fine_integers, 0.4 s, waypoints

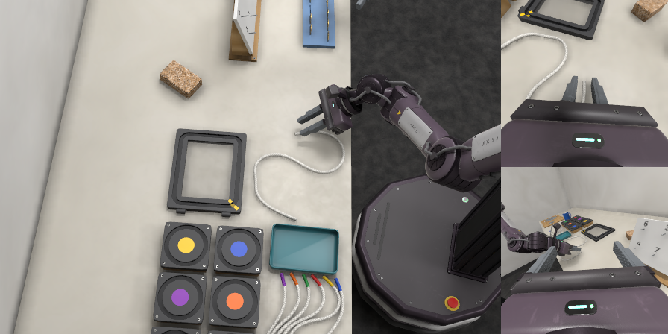R 505 -248 221, 30 94 -15, 93 -32 -17, 110. L 508 34 43, 67 30 -68, 40 -92 0, 26. Camera 477 867 1467, 8 -43 -90, -97 -26 3
50470,-24784,22108,-16163,-9824,-12254,11000,50847,3366,4281,-26767,-5580,-11706,2581

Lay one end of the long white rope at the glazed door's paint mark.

50467,-24789,22113,-16163,-9839,-12263,11000,51702,3717,1899,-26775,-5852,-11435,2581
